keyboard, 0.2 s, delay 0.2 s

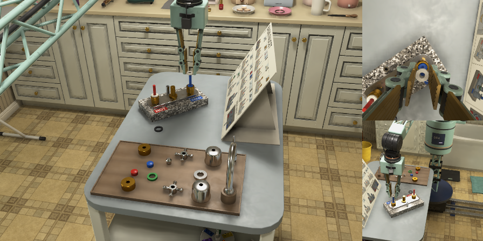R 17 620 1264, 0 100 0, 98 0 -22, 24. Base. Camera 765, -1 56 83, 100 3 0

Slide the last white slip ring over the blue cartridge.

> f5 x24
